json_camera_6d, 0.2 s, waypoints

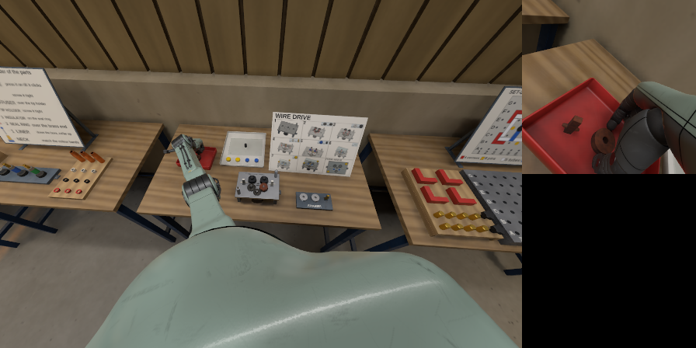R -381 -106 1040, 0 56 83, -6 -83 56, 28, tips 19 23 149, 19 88 150, 8 53 84, -13 48 76. Base. Head -26 56. Camera 828, 0 -56 -83
{"arm": {"position": [-0.381, -0.106, 1.040], "rotation": [-0.998, 0.052, -0.033, -0.061, -0.825, 0.562], "gripper": 0.028, "thumb": [0.019, 0.023, 0.149], "index": [0.019, 0.088, 0.150], "middle": [0.008, 0.053, 0.084], "ring": [-0.013, 0.048, 0.076]}, "base": [0.000, 0.000, 0.000], "head": [-0.458, 0.979]}

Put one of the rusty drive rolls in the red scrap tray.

{"arm": {"position": [-0.381, -0.111, 1.033], "rotation": [-0.998, 0.057, -0.037, -0.068, -0.827, 0.558], "gripper": 0.027, "thumb": [0.019, 0.024, 0.149], "index": [0.019, 0.089, 0.150], "middle": [0.008, 0.053, 0.087], "ring": [-0.013, 0.048, 0.079]}, "base": [0.000, 0.000, 0.000], "head": [-0.455, 0.979]}
